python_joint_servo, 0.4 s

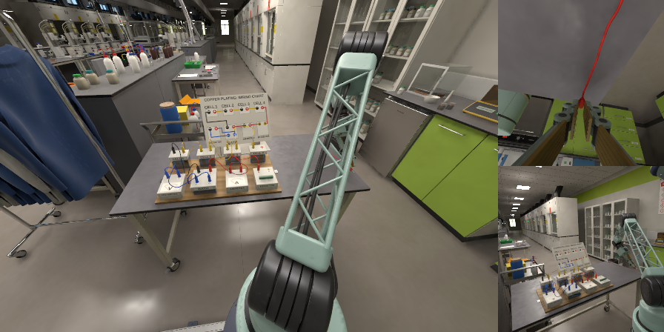R joints 80 53 76 -26 89 -28, 17 -764 84, -53 47 -70, -66 -75 0, 12. Torso joints 25. Base. Camera 32 141 645, 46 -62 -63, -80 -60 0
arm.servo_j([1.392, 0.929, 1.332, -0.457, 1.555, -0.496])
arm.gripper.move(0.012)
torso.move(0.025)
base.move(0.000, 0.000, 0.000)

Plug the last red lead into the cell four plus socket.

arm.servo_j([1.337, 0.718, 1.599, -0.402, 1.297, -0.559])
arm.gripper.move(0.000)
